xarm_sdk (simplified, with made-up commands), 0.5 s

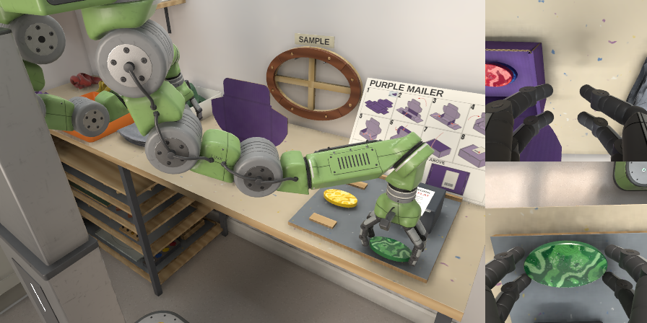R 409 -576 35, 0 0 -100, -2 100 0, 93, tips 19 -56 147, 18 53 147, -18 53 147, -18 -53 147. L 490 173 154, 21 0 -98, 0 100 0, 30, tips 18 23 146, 18 -23 146, -18 -23 146, -18 22 146. Base. Camera -288 -741 682, 65 56 -51, 63 -78 -7
right.set_servo_cartesian([409.1, -576.2, 34.5, 179.8, 0.0, -179.1])
right.set_gripper_position(625)
right.move_thumb(18.8, -55.7, 146.8)
right.move_index(18.4, 53.1, 146.5)
right.move_middle(-18.4, 52.9, 146.7)
right.move_ring(-18.4, -52.6, 146.6)
left.set_servo_cartesian([489.6, 172.7, 154.3, 180.0, 12.2, 180.0])
left.set_gripper_position(204)
left.move_thumb(18.3, 23.0, 146.5)
left.move_index(18.4, -23.3, 146.4)
left.move_middle(-18.4, -22.7, 146.4)
left.move_ring(-18.4, 22.5, 146.2)
base.move(0.0, 0.0, 0.0)

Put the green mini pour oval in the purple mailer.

right.set_servo_cartesian([409.3, -576.0, 32.4, 179.9, 0.0, -179.1])
right.set_gripper_position(454)
right.move_thumb(18.8, -43.7, 146.6)
right.move_index(18.4, 35.3, 145.9)
right.move_middle(-18.4, 35.2, 146.1)
right.move_ring(-18.4, -34.8, 146.0)
left.set_servo_cartesian([489.5, 172.7, 154.3, 180.0, 12.3, 180.0])
left.set_gripper_position(202)
left.move_thumb(18.3, 22.8, 146.3)
left.move_index(18.4, -22.6, 146.1)
left.move_middle(-18.4, -23.4, 146.2)
left.move_ring(-18.4, 23.1, 146.1)
base.move(-0.1, 0.0, 0.0)
